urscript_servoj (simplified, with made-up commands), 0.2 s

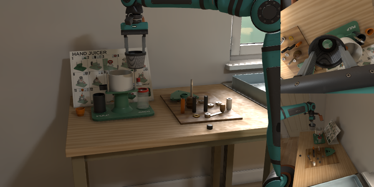R joints -37 5 84 0 92 54, 571 389 305, 0 0 -100, 28 96 0, 59. Camera -672 712 505, 92 -25 -29, -27 -96 -3
servoj([-0.6502, 0.0805, 1.4590, 0.0011, 1.6026, 0.9390])
rq_move(119)

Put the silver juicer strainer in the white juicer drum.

servoj([-0.6313, 0.2014, 1.2639, 0.0012, 1.6781, 1.0074])
rq_move(113)
